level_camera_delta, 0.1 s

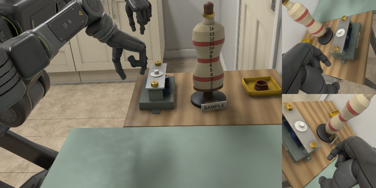R -60 357 779, 0 100 -1, 94 0 35, 24, tips 14 20 124, 15 75 125, 6 43 74, -10 40 66, -21 39 59. L -46 335 1107, 1 100 -1, -55 1 83, 24, tips 15 -20 124, 15 -74 125, 6 -43 74, -10 -40 66, -21 -39 59. Base. Camera 518, -5 48 88, 99 10 0

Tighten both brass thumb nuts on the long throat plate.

R487490486501479500500t500500500i500499500m500500500r500500500l500499499 L500500499500500500500t500500500i500500500m500500499r500500500l501500499 B500500500
